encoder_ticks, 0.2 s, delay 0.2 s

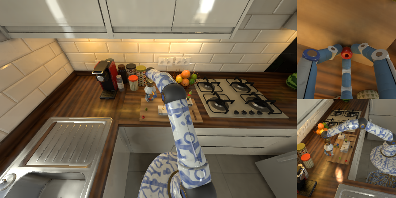R joints -24 50 3 61 -2 69 -65, 599 256 937, 0 0 -100, -3 100 0, 20, tips 0 -18 147, 16 9 147, -16 9 147. Torso joints 522. Base. Camera 19 165 1547, 68 12 -72, 18 -98 0
1775,2618,2077,2741,2027,2834,1306,20,0,-18,147,16,9,147,-16,9,147,522,0,0,2048

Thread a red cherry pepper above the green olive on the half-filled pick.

1775,2613,2077,2741,2027,2837,1306,3,0,-14,145,9,6,145,-11,6,145,522,0,0,2048
